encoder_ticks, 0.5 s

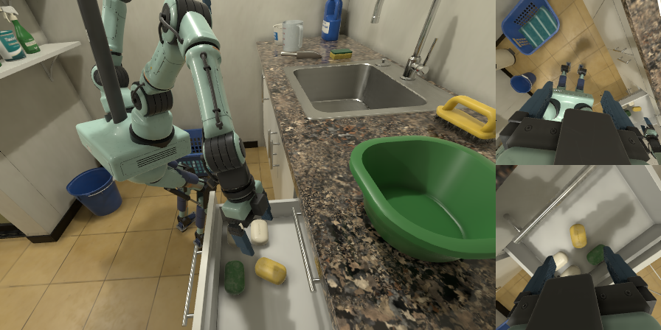R joints 89 23 -18 97 46 38 -61, -138 -684 802, 7 -25 -97, -97 -26 0, 93. L joints -57 24 -12 55 -16 108 39, 297 -20 1176, 0 0 -100, 0 -100 0, 94. Torso joints 267. Camera -360 -902 1264, 53 56 -64, 68 -73 -7
3056,2307,1844,3151,2574,2484,1354,93,1403,2325,1906,2675,1863,3279,2494,94,267

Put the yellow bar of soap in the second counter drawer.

3051,2270,1827,3155,2544,2516,1376,93,1403,2325,1906,2675,1863,3279,2494,94,267
